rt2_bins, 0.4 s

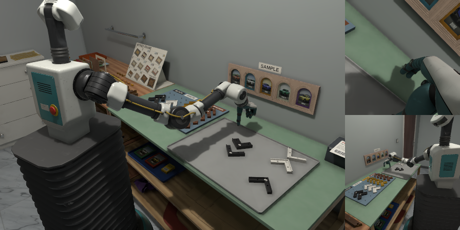R 605 -563 61, 2 0 -100, 97 -22 2, 83, tips 15 -2 124, 24 96 125, 7 96 125, -10 40 66, -21 39 60. Base. Camera -583 -912 754, 73 49 -47, 53 -85 -6

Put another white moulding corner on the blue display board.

0 88 70 128 128 128 73 33 128 128 128 128 128 128 128 128 128 128 128 128 128 128 128 128 128 128
